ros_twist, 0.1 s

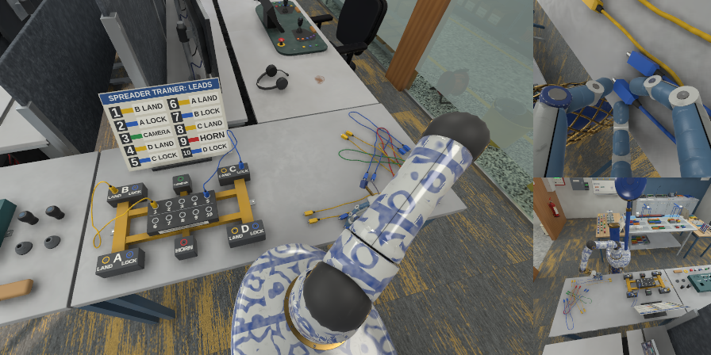R 285 -230 818, -5 70 -71, 5 -71 -71, 21, tips 0 -19 146, 16 8 146, -17 8 146. Base. Camera 11 135 1584, 56 -13 -81, -23 -97 0

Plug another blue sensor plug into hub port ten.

twist: {linear: {x: 0.008, y: 0.007, z: -0.010}, angular: {x: 0.04, y: -0.06, z: 0.03}}
gripper: {position: 0.023}
thumb: {thumb_x: 0.000, thumb_y: 0.000, thumb_z: 0.000}
index: {index_x: 0.000, index_y: 0.000, index_z: 0.000}
middle: {middle_x: 0.000, middle_y: 0.000, middle_z: 0.000}
cmd_vel: {linear: {x: 0.000, y: 0.000}, angular: {z: 0.00}}
